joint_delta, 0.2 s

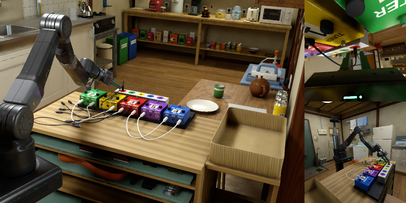R joints -21 59 74 -90 34 -62, 806 155 108, 76 -31 -57, 37 93 0, 25. Torso joints 449. Base. Camera -536 -970 720, 77 52 -37, 57 -82 5

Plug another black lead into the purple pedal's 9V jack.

R479458534533520486500
